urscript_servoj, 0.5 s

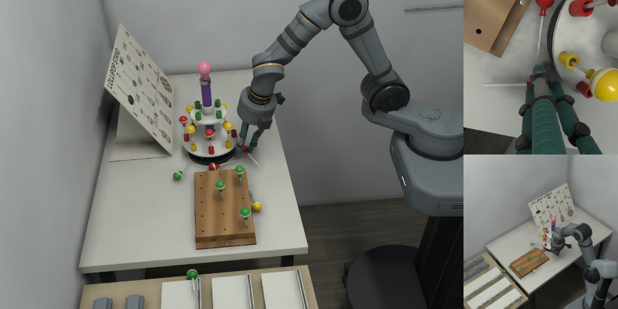R joints 33 -41 21 118 -28 34 -69, 571 -86 42, 23 -14 -96, 96 -10 25, 24. Torso joints 647. Base. Camera 522 1007 906, 6 -77 -63, -100 -4 -4
servoj([0.5817, -0.7104, 0.3654, 2.0674, -0.4929, 0.5970, -1.1963])
rq_move(207)
set_torso([0.647])
set_base([0.000, 0.000, 0.0000])

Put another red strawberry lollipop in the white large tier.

servoj([0.5411, -0.8650, 0.2117, 2.3370, -1.3587, 0.6225, -0.2923])
rq_move(223)
